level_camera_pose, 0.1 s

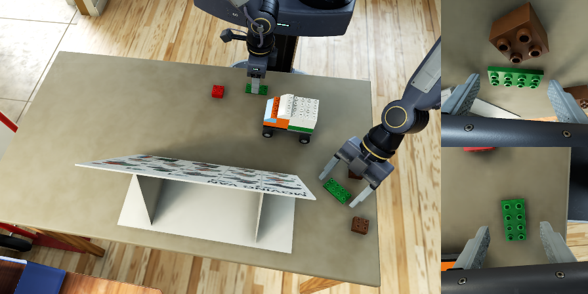R 66 726 595, -1 100 0, 19 0 98, 62. L 248 754 276, -43 83 -37, 65 0 -76, 84. Base. Camera 773, -5 88 47, 100 5 0
R516681399499600500519500598062 L562689319457583463565500424084 B500500500

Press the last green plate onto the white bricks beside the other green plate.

hold
